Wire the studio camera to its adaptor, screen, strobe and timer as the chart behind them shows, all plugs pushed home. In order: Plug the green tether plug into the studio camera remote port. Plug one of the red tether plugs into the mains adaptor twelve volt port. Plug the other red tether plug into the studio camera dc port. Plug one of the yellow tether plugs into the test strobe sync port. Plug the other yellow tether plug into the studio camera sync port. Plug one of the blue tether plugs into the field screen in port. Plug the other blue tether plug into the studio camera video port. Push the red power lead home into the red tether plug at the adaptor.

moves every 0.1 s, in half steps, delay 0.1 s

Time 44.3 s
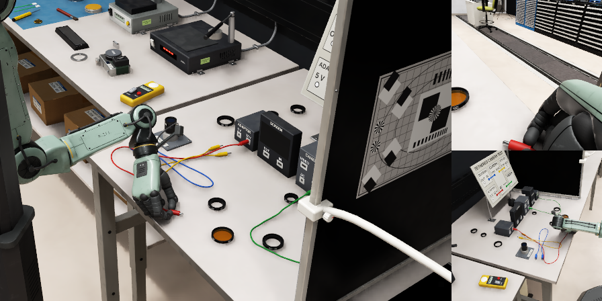C533 R478776588548587487473500404000t522541628i525566630m508552579r487550571e391723569

R510458491498494494500t501503499i500497499m500501498
R521446479498488488500r500501498
R536438466497482482500
R552438457496478480500
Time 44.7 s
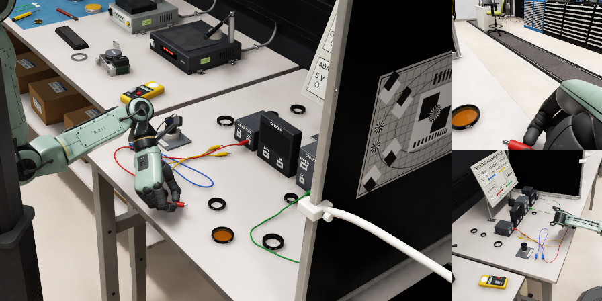C533 R482766585554584489480501402000t523541628i525566631m508553577r487551568e389723567

R568444454496474480500t501504498i501496498
R581452463496474480500t501505498r500501500
R589458477499474482500t501506497i501495497
R595462496500474485500t501507497i501494496m500501499
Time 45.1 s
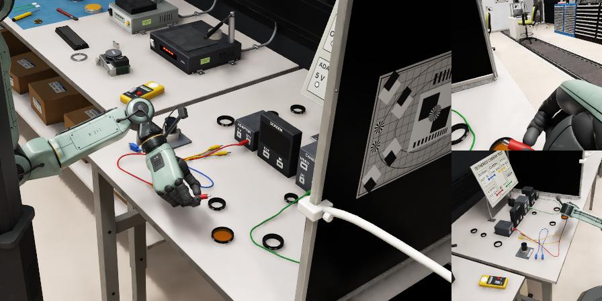C533 R498754577566576499499500400000t523542628i525566631m508553576r487552568e385723563

R596466515499476490500i501493496
R597474531500476494500
R594484543499474498500t501509496i502492496
R593496551499472502500
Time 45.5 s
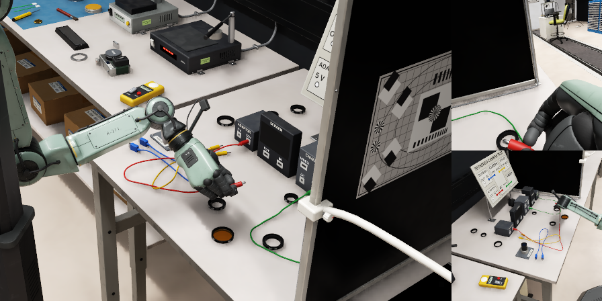C533 R519747582568572513518500402000t523542628i525566630m508554576r487552568e393723568

R588512557498474507500
R579532560497474511500
R568550561496474514500
R560562559493474517500
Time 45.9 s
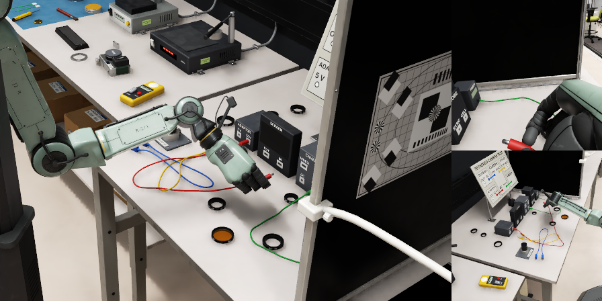C533 R537752595560577523537500407000t523542628i526566631m508554576r487552568e408720574

R551568560491474519500
R546566555491476519500
R544554547491478517500
R536538537493484512500
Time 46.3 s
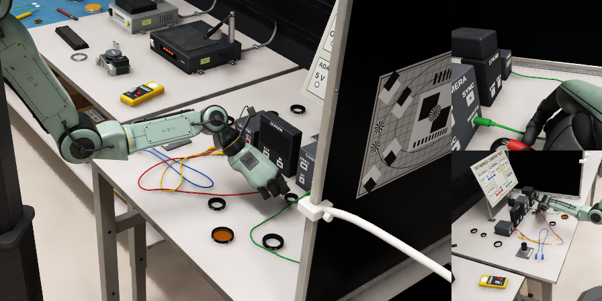C533 R548767607543586527553499415000t523542628i526566631m508554576r487552568e423714580

R524522524497490509500
R512510513497494505500
hold
Rt501507497i500492496
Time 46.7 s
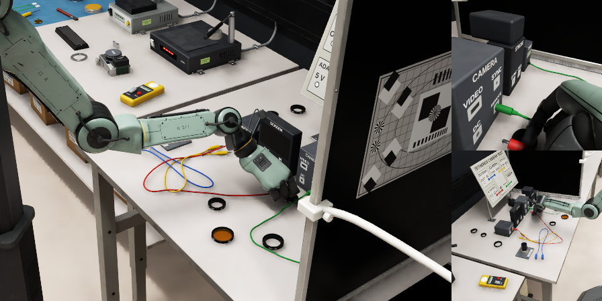C533 R553771611537589526559500419000t523542628i526566631m508554576r487552568e432709584

R499500502t501505499i500495498r500500499
Rt501504499i500496498
Rm500500501r500499500
hold
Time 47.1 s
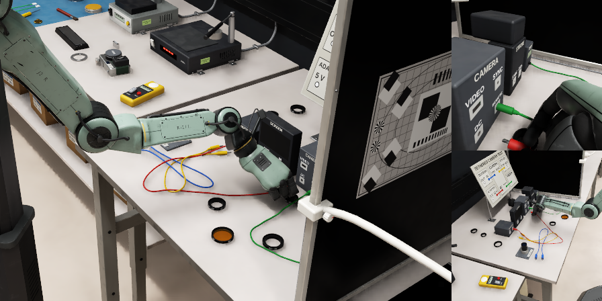C533 R553771612537589527559500419000t523542629i525566631m508554576r487552567e432709585

R503498503501500502500m500499501r500500501
R511496507499498504500
R517496514495496506500
R522496518494496508500
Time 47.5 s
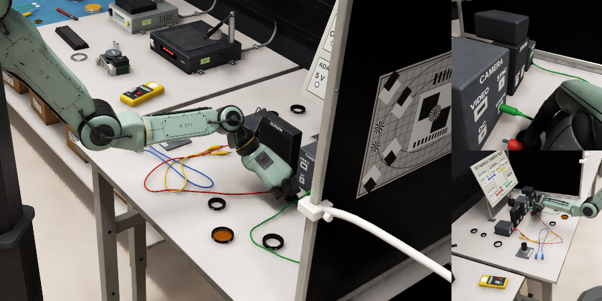C533 R554771613535590526560500420000t523542629i525566631m508554577r487552568e434708585

R522496518494498508500
R517496514
R511498509499498502500
R508496506
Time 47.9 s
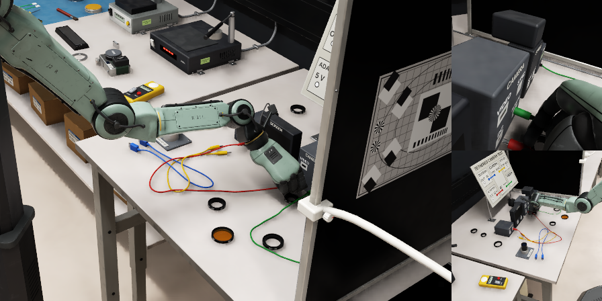C533 R558770616530592524561500421000t523542629i525566631m508553577r487552568e441703589

R507498504
R506500505
hold
R503498503t502505498i501495498
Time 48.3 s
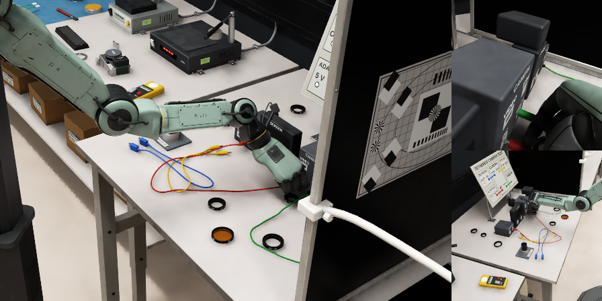C533 R559770617530593524562500421000t523542629i525566631m508553577r487552568e444701590

Rt502506497i501495497
Ri501494497m500501499
Rt502508496i502493496
R503498503500504500500t503514493i503487492m500500501
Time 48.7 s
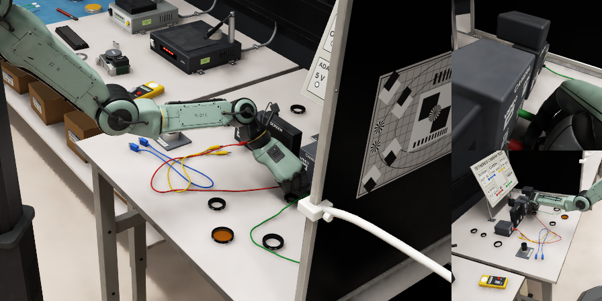C533 R559770617530593524562500421000t523542628i525566631m508554576r487552568e444700590

R506498505499508498500t503521488i504481487
R509498508499512498500m500500501
R512496511500516500500t504522488i505480487m500500499
R515494514500514500500
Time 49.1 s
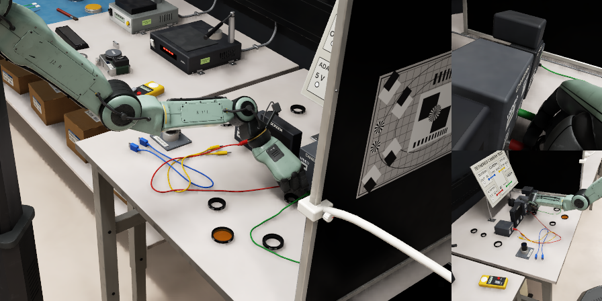C533 R559770618532592521556500417000t522542628i525566631m508554577r487552568e445699592

R517494514502508499500
R518494511
R520494511
R517494509
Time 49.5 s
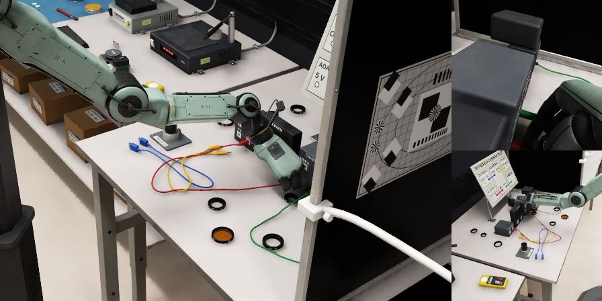C533 R561770619532593520552501414000t521543628i525566632m508554576r487552568e450693596

Rt505521488i505479485r500500499
hold
hold
hold
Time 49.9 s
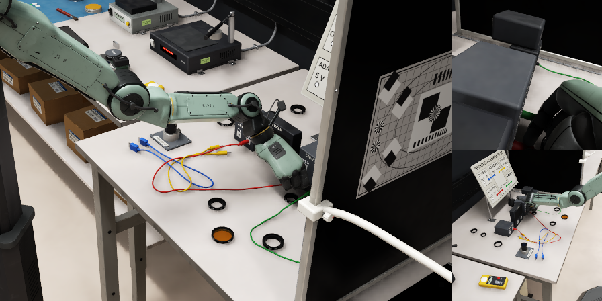C533 R561770619532592520552501414000t519543628i525566632m508554576r487552567e450693596

R505498503t505518491i504481488
R498500501500500500500t502508497i502492496
R498500499t500499500i499500500
Ri500501500
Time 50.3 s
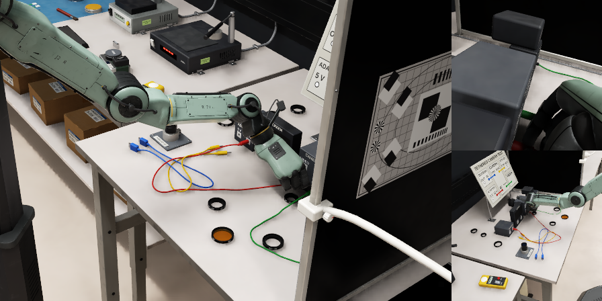C533 R561770619532592520552501415000t520543628i525566632m508554576r487552567e449694595

Rt499499500
Rt500499500i500501500
Rt500497499i500502499
Rt501494500i499506499m500499503r500499503
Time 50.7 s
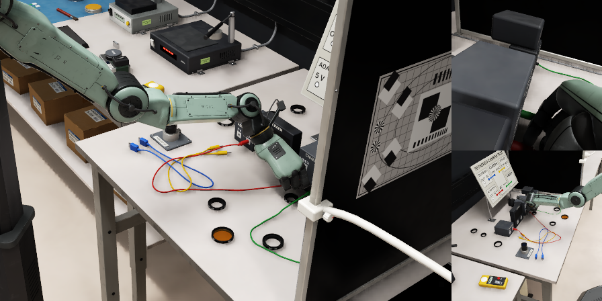C533 R561770619532592520552501415000t519542628i525568632m508554576r487552567e449694595

Rt502496500i499508498m500499507r500499506
Ri499505499m500498509r500499506
R498498499t502499501m500499508r500499507
R495494497t501496500i500504500m500500506r500499506
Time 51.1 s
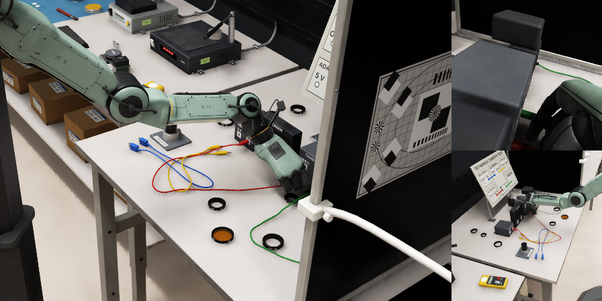C533 R561770619532592520552501415007t521537628i524575630m508552584r487550573e449694595

R492488494502500499500t500492501i499507500m500501504r500498505
R483478486503498495500t500491502i499508500r500499503
R476470482504498493500t500495500
R470464482507496489500
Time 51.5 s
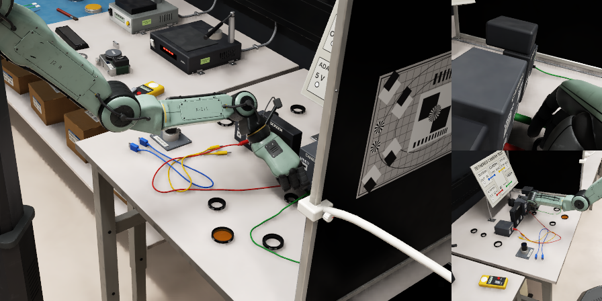C533 R558765617535591522553501415020t522528630i523583630m508552589r487548579e441702591

R467458487509496487500
R464456490509496487500
R458452500510494484500
R448446514513492479500
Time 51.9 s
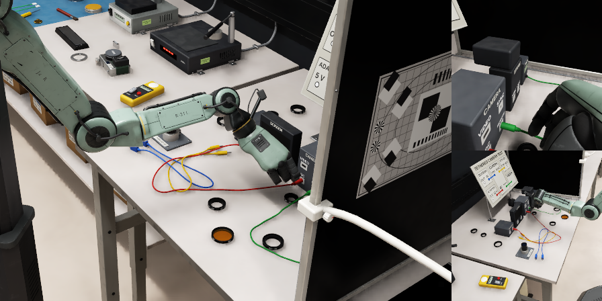C533 R551757615542586529555501417021t522528629i523584631m508553589r487549579e431710586

R439448533515490479500
R433458549513490481500
R430470559512492484500
R429480563511492486500
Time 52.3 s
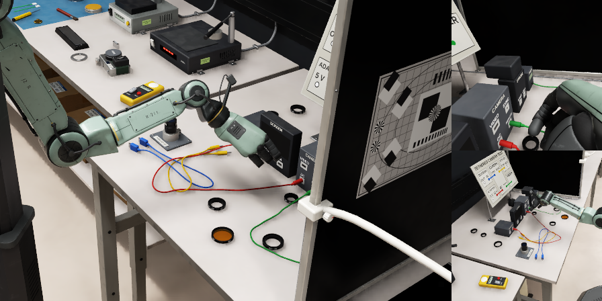C533 R538746623551576540561501421021t522528629i523584631m508553589r487549579e415717580

R428486566508490491500
R428488568505490494500
R428488568501490498500
R427488568501490502500
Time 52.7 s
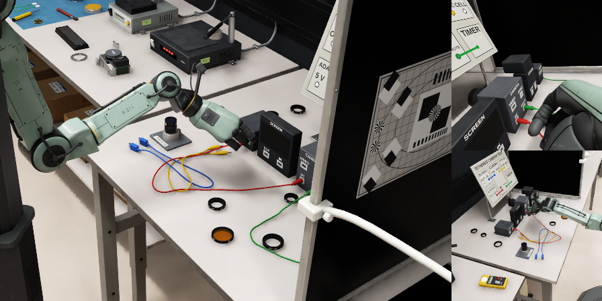C533 R522742637553571546566500425021t522528629i523584631m508553589r487549579e404720578

R428488568499490504500
R430488567495490506500
R437486561493490506500
R445484554493490506500
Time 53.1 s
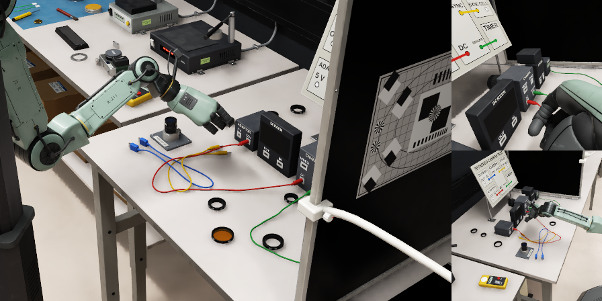C533 R506739651548573548571500429021t522528629i523584631m508553589r487549579e400721580

R460488539495492506500
R476492524497496505500
R487496512
R495498506
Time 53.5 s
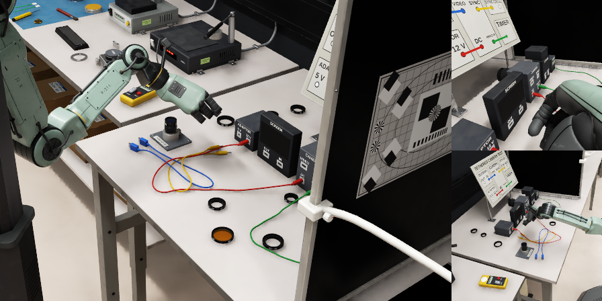C533 R498737659544576547573500432021t522528629i523584631m508553589r487549579e399720583

hold
hold
R501504502
R501514502e500514500
R500528500e500532500
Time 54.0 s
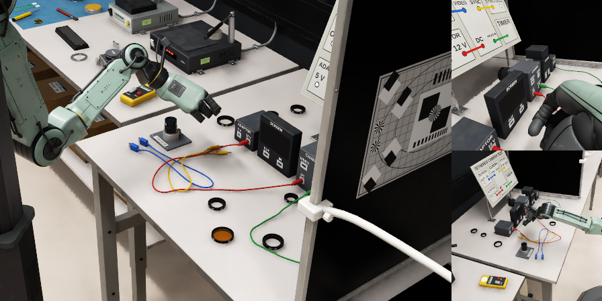C533 R498737659544576548574500432021t522528629i523584631m508553589r487549579e399720583

R500542500e499542498
R500552500e499542498
R500550500e499542498
R500542500e500542500
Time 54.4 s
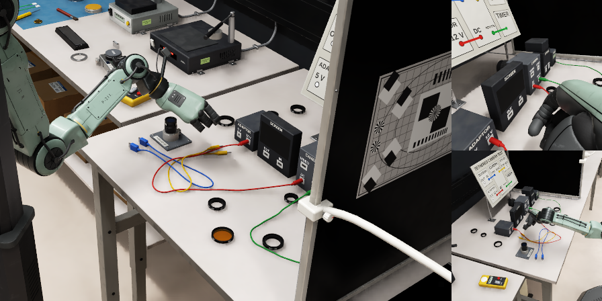C533 R498746659543577548574500432021t522528629i523584631m508553589r487549579e399728583

R500540500e500542500
R500540500e500542500
R498542501e500542500
R498540501e500542500
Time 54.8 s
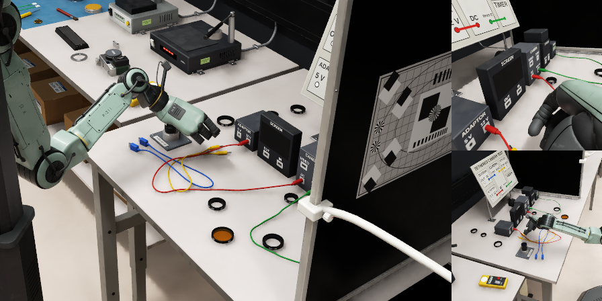C533 R498756659543576548574500432021t522528629i523584631m508553589r487549579e399738583

R500536500e500542500
R500526500e503538503
hold
R500502500
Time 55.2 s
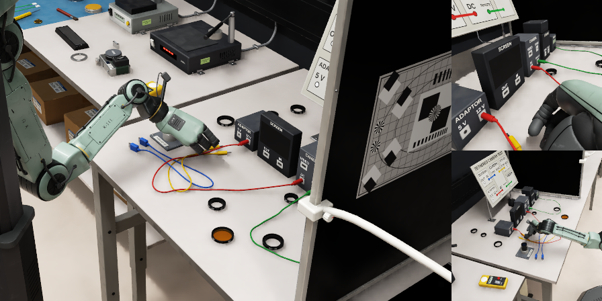C533 R497764659544576548574500432021t522528629i523584631m508553589r487549579e399747583

hold
hold
hold
R507502508497498509500
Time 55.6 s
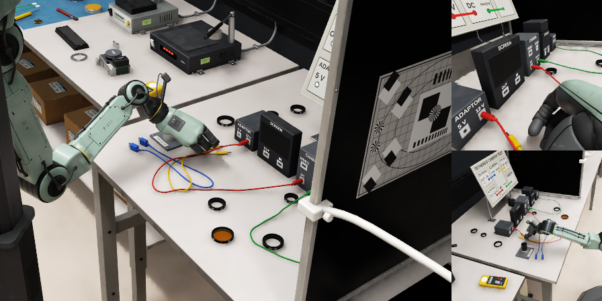C533 R497764659543576548574500432021t522528629i523584631m508553589r487549579e399747583

R517504520493494519500
R524506530490492524500
R529508535488492529500
R530508537487490533500
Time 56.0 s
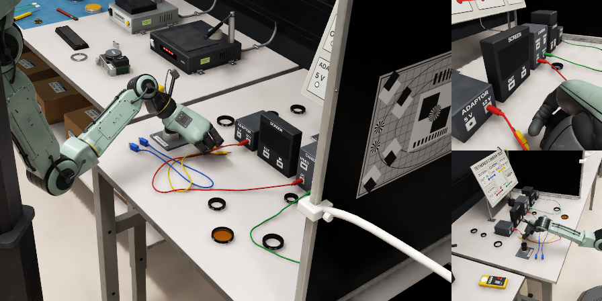C533 R500765663533583545576506435021t522528629i523584631m508553589r487549579e405745590

R527508536487490533500
R520514525490494524500
R513522515494496514500
R505530509
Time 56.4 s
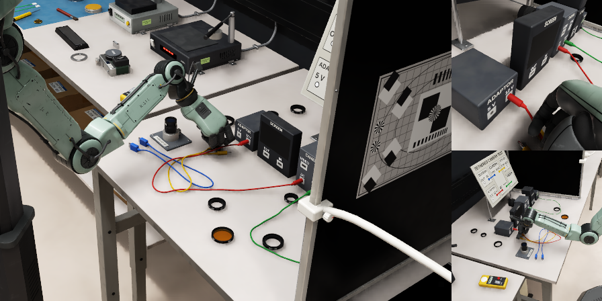C533 R505768670510592539577517438021t522528629i523584631m508553589r487549579e418737602

R500532506
R493526511500500500500
R487514519
R480506525
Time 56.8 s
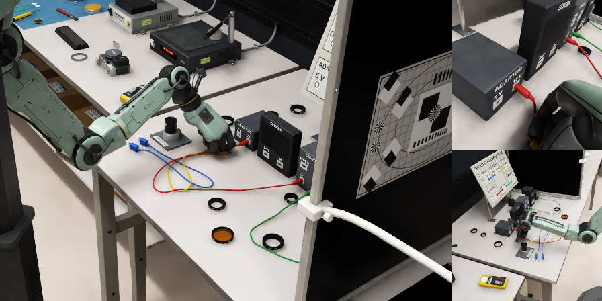C533 R505774672507592537577519439021t522528629i523584630m508553589r487549579e419736603

R476504526
R473504527
R472502525501502502500i500497499
R475498522502506501500i500497499
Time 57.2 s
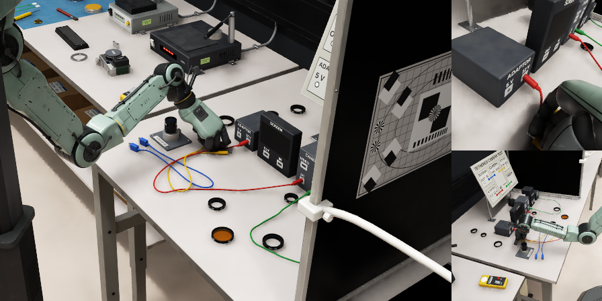C533 R500775677507592537577518439021t522528629i523585631m508553589r487549579e418735605

R482494516502508499500i500499500
R499488502503508497500
R512482492505510496500i500501500
R523486479505514496500i500501500
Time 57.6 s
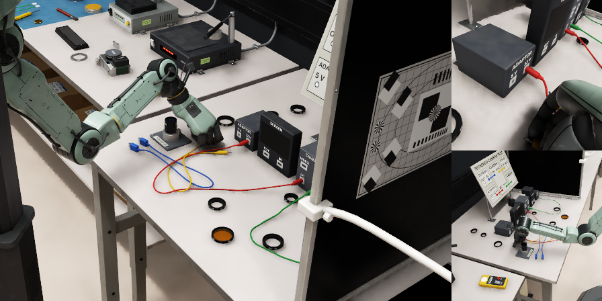C533 R497774681510592538574519435020t522528628i523583630m508553589r487549579e416735607

R526494469505518494500
R525502465503518495500
R526502467503518497500
R522500470503518497500
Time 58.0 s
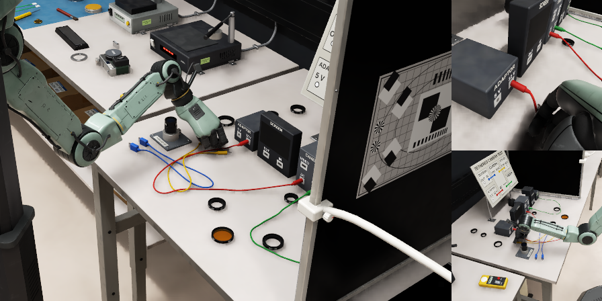C533 R503772675518590540566519427021t522528628i523584630m508553589r487549579e417736606

R519500473501516498500
R517502474501516496500
R515500473500516494500
R508502472498516494500
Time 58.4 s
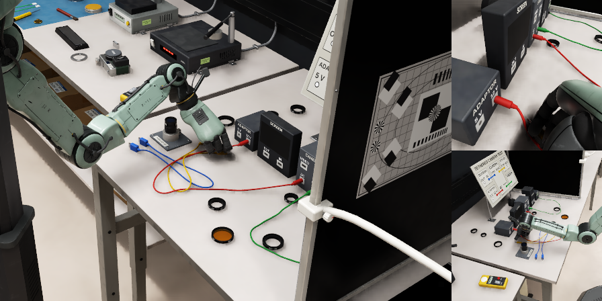C533 R508772668525589539556519420021t522528628i523584630m508553589r487549579e419736604

R504502472496516493500
R501502477496512493500
R499502484498510494500
R500502492
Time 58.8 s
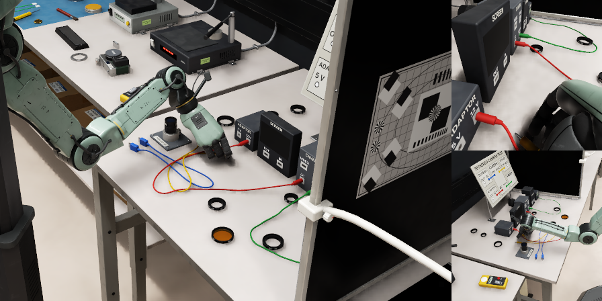C533 R509772662534588534548515414021t522528628i523584630m508553589r487549579e418737603

hold
hold
hold
R503500503489504497500
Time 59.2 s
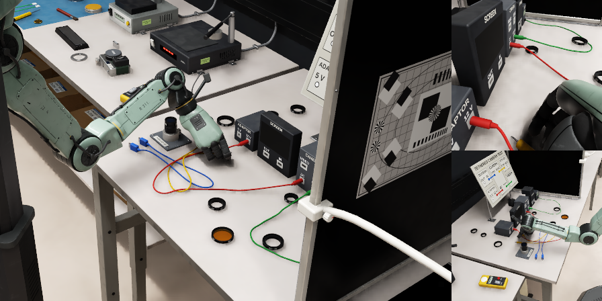C533 R509773661536587533546514412021t522528628i523584630m508553589r487549579e417737603

R504504507482506495500
R504514507480504496500
R502520501482502497500
R503512495489500497500
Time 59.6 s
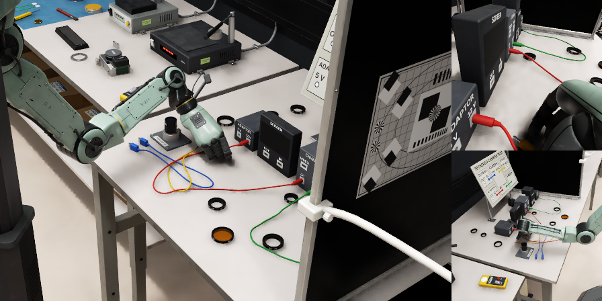C533 R511775662539590520544501410021t522528628i523584630m508553589r487549579e419734607

R503502489
R503496482
R502492480
R505490482
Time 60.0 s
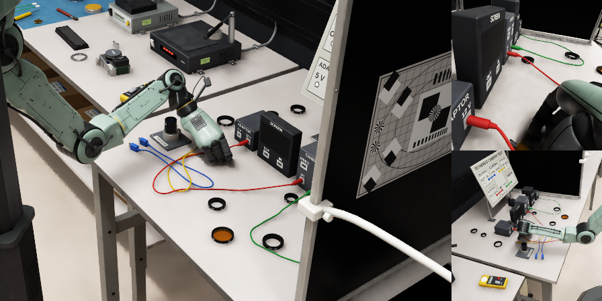C533 R511775659540590518544498410021t522528628i523584630m508553589r487549579e419734607

R506490479
R510492476
R513494473
R516496470500496500500
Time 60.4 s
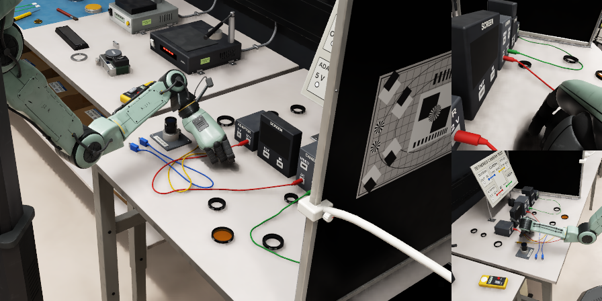C533 R513773654540590518544498410021t522528628i523584630m508553589r487549579e419736604

R519498467500492500500
R519498467500492500500
R517496472501494498500
R504488493503496497500
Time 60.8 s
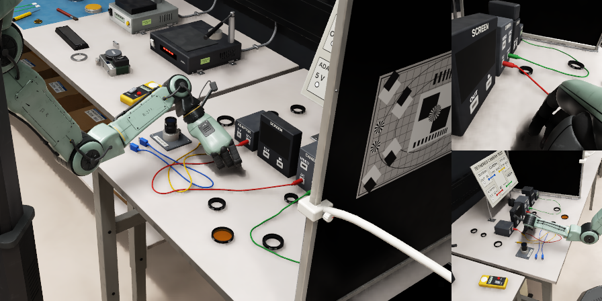C533 R517772647539590520548498412021t522528629i523584630m508553589r487549579e418738600

R486480515505498496500
R470484532505502494500
R460494541
R457498544501502498500
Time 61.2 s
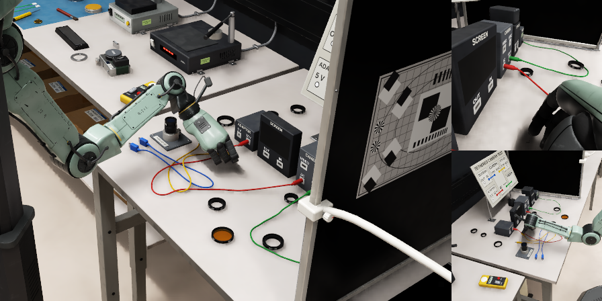C533 R513769651542588523549500413021t522528628i523584630m508553589r487549579e416739599

R456500542501502498500
R462500539501502498500
R469500530501502498500
R484500517
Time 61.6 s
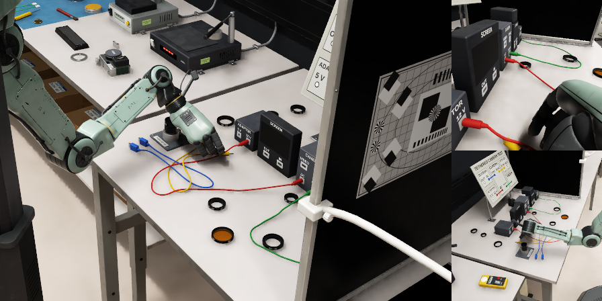C533 R504769660544587523547499412021t522528628i523584630m508553589r487549579e412738603

hold
hold
hold
R503502503503502503500t500503500i500497500
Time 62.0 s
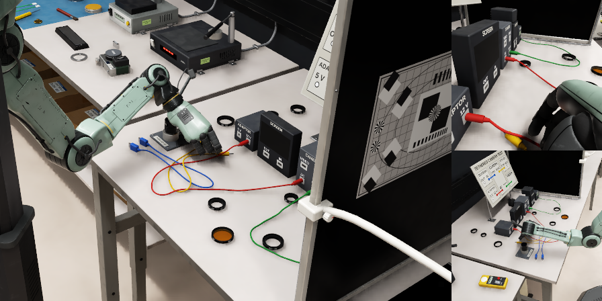C533 R503769661544587523547499412021t522528628i523584630m508553589r487549579e412738604

R507506508506506505500t500505500i500495500
R509512510507506502500
R508516506505504503500t500503500i500495500
R504516501502502501500i500497500
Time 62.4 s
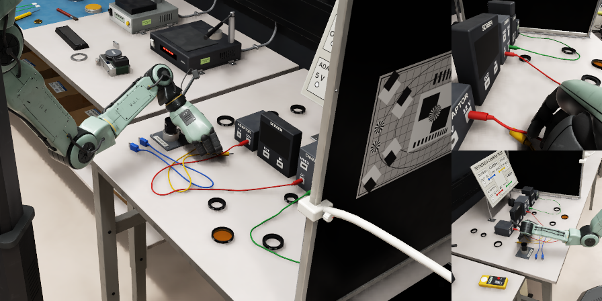C533 R505771663543587525544504410014t522533629i523579630m508553589r487549579e414737605

R503514495t500501500
R501514489498500499500t500502500
R502514487495500497500t500501499i500497499
R505514488493500498500t501505498i501493498m500500497r500500497
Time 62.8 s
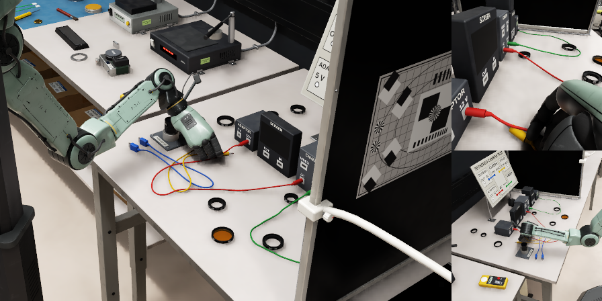C533 R505774661544587524543503410009t522535628i524575629m508553589r487549579e414737604

R506514492495500497500t501508497i501492498m500500496r500500496
R507512502498500499500t500500501i499505503m500500501r500500501
R505510511i498509505
R506508519i498512506
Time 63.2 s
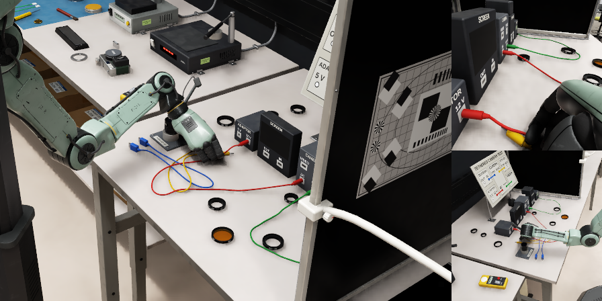C533 R507775660545586522543500410003t523539627i525570626m508552588r487548578e414737604

R504510522i498510506
R504512520i498509505
R503514518i498507505
Ri498506505
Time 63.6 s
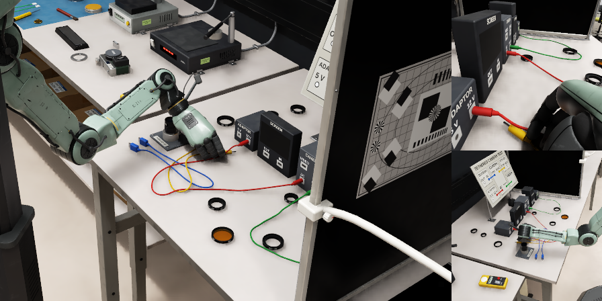C533 R507775664546586521543499410010t522536629i523579629m508552589r487549580e416735608

Ri499504505
Ri499503505
hold
Ri499502505
R503516503504498505500i499502505
